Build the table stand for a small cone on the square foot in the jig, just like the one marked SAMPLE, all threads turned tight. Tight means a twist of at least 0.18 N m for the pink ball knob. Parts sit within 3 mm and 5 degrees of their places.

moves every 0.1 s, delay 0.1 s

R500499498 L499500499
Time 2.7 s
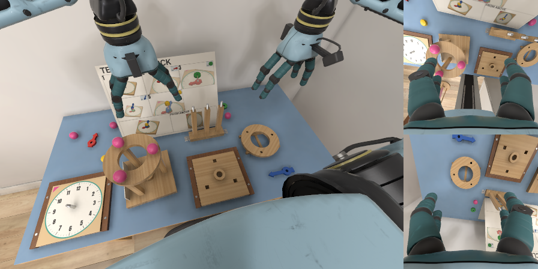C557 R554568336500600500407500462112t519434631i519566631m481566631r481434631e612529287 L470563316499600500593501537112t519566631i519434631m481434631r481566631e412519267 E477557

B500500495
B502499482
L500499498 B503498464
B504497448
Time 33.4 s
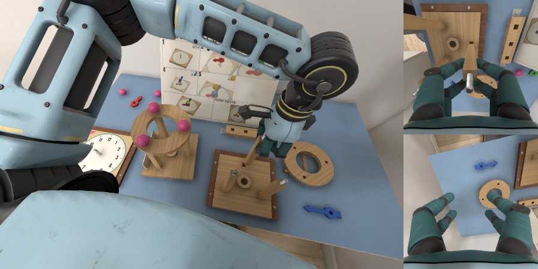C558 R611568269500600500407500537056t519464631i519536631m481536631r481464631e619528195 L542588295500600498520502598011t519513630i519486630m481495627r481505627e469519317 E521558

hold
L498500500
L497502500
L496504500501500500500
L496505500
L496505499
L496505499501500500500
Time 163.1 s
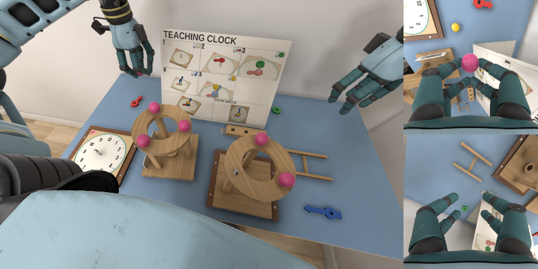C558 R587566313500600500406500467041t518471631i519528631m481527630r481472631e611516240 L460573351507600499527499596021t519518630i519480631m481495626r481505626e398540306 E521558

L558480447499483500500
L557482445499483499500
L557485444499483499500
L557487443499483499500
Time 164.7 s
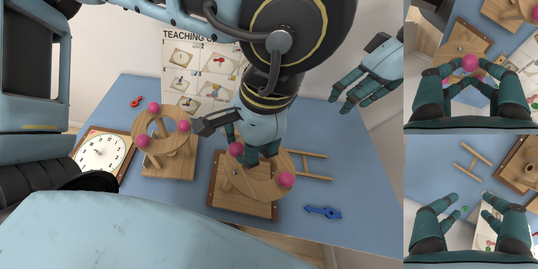C558 R587566313500600501406500467041t518471631i519528631m481527630r481472631e611516241 L522567284506600504467499594021t519518630i519480631m481495626r481505626e449511316 E521558

hold
hold
hold
hold
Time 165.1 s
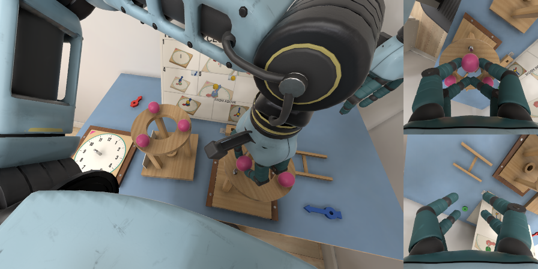C558 R587566313500600501406500467041t518471631i519528631m481527630r481472631e611516241 L525571279508600503465500594021t519518630i519480631m481495626r481505626e455510315 E521558

L499500499
hold
L498501499500497500500
L496503499500494500500e498496498
L495504499500491500500
L494505499500490500500
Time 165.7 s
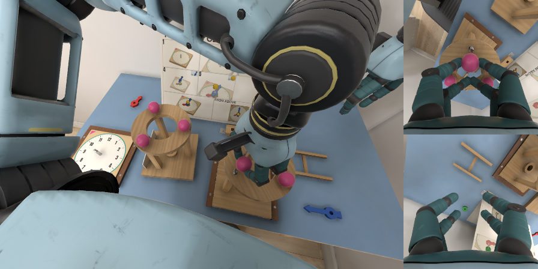C558 R587566313500600501406500467041t518471631i519528631m481527630r481472631e611516240 L525571279508600503462500592021t519518630i519480631m481495626r481505626e454510315 E521558

L494505499500490500500
L494505500500490500500
L494505500500490500500
L494504500500490500500
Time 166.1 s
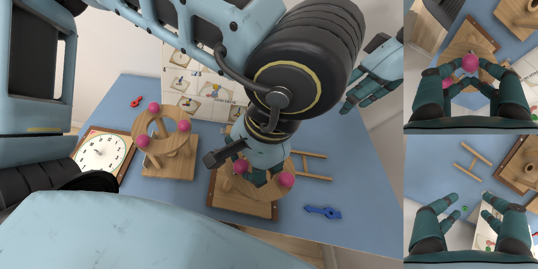C558 R587566313500600501406500467041t518471631i519528631m481527630r481472631e611516241 L523573279507600504452500588021t519518630i519480631m481495626r481505626e453509315 E521558

L495504499500491500500
L496504499500493500500
L497505499500495500500
L498506500
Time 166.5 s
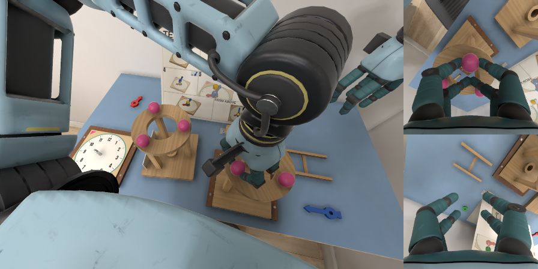C558 R587566313500600501406500467041t518471631i519528631m481527630r481472631e611516241 L522574279507600505445500583021t519518630i519480631m481495626r481505626e453508314 E521558

L498507500
L499507499
L499507499
L499507499
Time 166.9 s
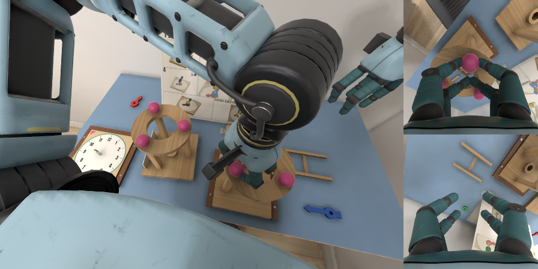C558 R587566313500600501406500467041t518471631i519528631m481527630r481472631e611516241 L522576280507600505443500582021t519518630i519480631m481495626r481505626e453509314 E521558

hold
hold
L499500499
hold
hold
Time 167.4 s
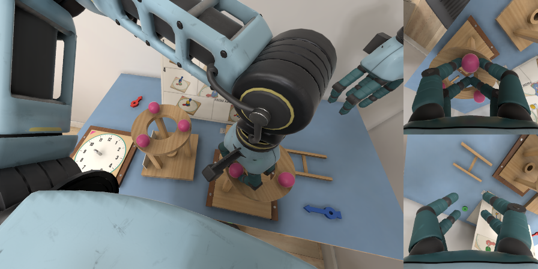C558 R587566313500600501406500467041t518471631i519528631m481527630r481472631e611516241 L522578279507600504443500582021t519518630i519481631m481495626r481505626e453509315 E521558

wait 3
L500500496500524500500
L502500493501548500500
L502500490501569500500i500541474
L500500489501578500500
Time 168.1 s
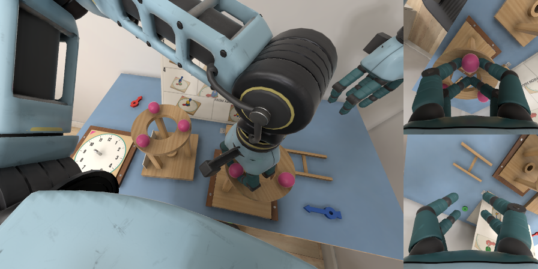C558 R587566313500600501406500467041t518471631i519528631m481527630r481472631e611516241 L522578279507600503458500591021t519518630i519481631m481495626r481505626e454511316 E521558

L498500488500581500500
L495500489500582500500
L493500489500582499500
L491500491500582499500
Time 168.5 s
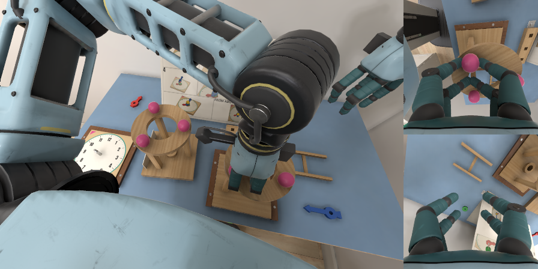C558 R587566313500600501406500467041t518471631i519528631m481527630r481472631e611516241 L522578275507600497539500592021t519518631i519481631m481495626r481505626e456519320 E521558

L489500493500582499500
L488500495500583499500
L488500497500583500500
L488500499501583500500
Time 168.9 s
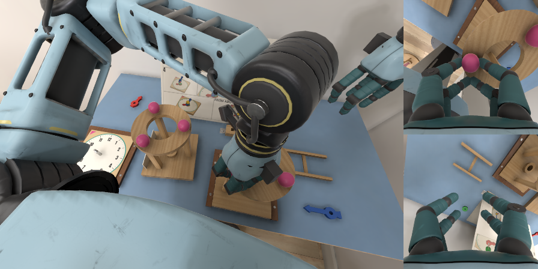C558 R587566313500600501406500467041t518471631i519528631m481527630r481472631e611516241 L520578273502600492595500530021t519518631i519481631m481495626r481505626e458527323 E521558

L488501502501582500500
L488500504500582499500e505518503
L490500506500582500500e504516503
L491500508500582500500e500504501
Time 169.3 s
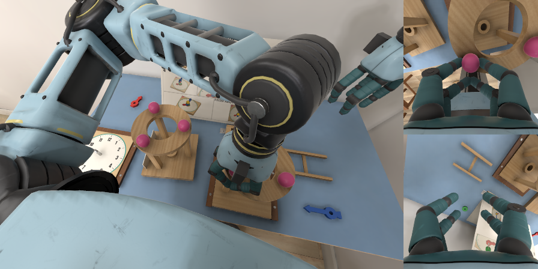C558 R587566313500600501406500467041t518471631i519528631m481527630r481472631e611516240 L516578273495600494578500437021t519518631i519481631m481495626r481505626e460535325 E521558

L494500509500582500500e498493499
L496500510500582500500e496491499
L499500510500583500500e495487498
L501500510500583500500e497493499
